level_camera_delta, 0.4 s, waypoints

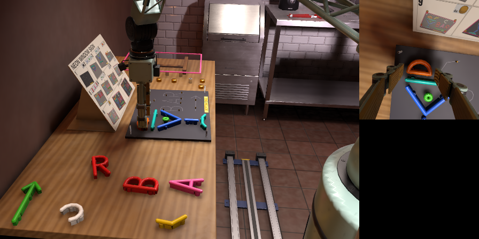R -123 634 1178, 0 100 0, 5 0 100, 85. Base. Camera 694, 1 48 88, 100 -2 0

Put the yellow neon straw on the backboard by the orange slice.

R515464436500496500491 B500500500
